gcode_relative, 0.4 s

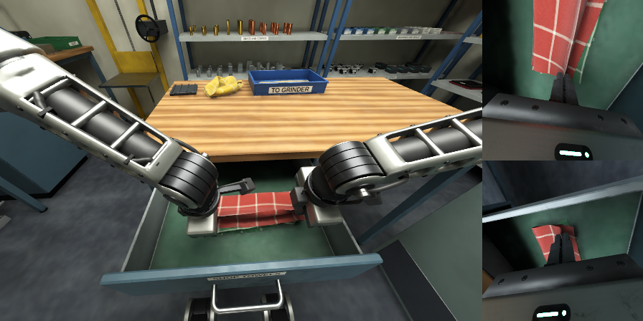R 326 -161 751, 25 1 -97, -97 -2 -25, 2. L 320 59 747, 26 1 -97, -97 -1 -26, 2. Base. Head -3 43. Camera 123 -4 1115, 73 -4 -68, -5 -100 0

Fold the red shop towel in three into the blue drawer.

T1 G91 G1 X-6.2 Y0.5 Z-7.4 A0.1 B-2.3 C0.0 S0.0
T2 G91 G1 X-7.7 Y-0.1 Z-8.0 A-0.2 B-2.1 C0.1 S0.0
